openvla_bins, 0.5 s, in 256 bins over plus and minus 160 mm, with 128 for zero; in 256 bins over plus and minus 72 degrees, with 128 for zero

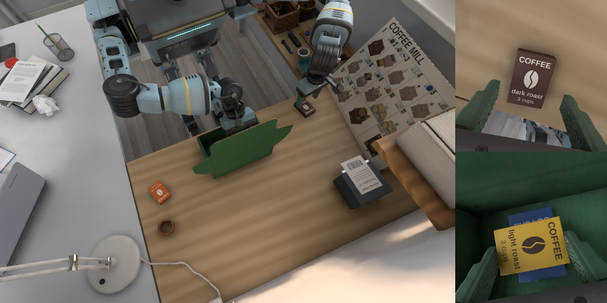R 60 -32 853, 26 76 59, -91 40 -12, 73. L 305 -199 897, 6 41 91, -85 50 -17, 70. Base. Camera 816, -6 -40 -91

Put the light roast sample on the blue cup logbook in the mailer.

129 132 137 128 128 128 205 132 142 155 128 128 128 139 128 128 128
